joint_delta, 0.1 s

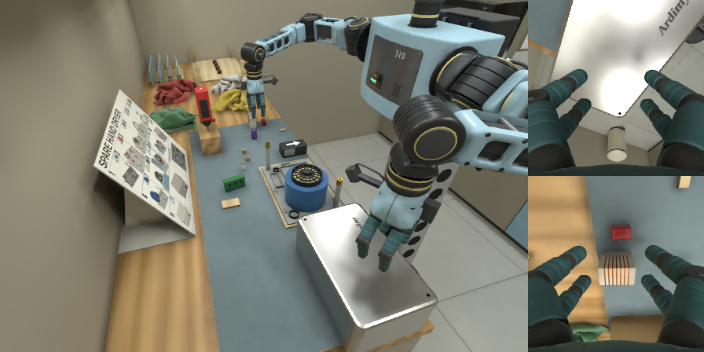R joints 71 84 -80 113 -95 83 122, 402 -384 938, -1 0 -100, 6 100 0, 59, tips 19 -38 131, 19 38 131, -19 38 131, -19 -38 131. L joints 125 91 -115 114 -86 99 -127, 383 416 1043, 0 0 -100, -87 -49 0, 58, tips 18 37 131, 19 -37 131, -19 -37 131, -19 37 131. Torso joints 723. Base. Camera 655 659 1440, -20 -76 -62, -96 28 -3

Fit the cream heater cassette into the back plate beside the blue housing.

R488493491491490482504501t500500500i500500500m500500500r500500500 L500500500500500500500501i500501500m500500500r500500500 B500500500
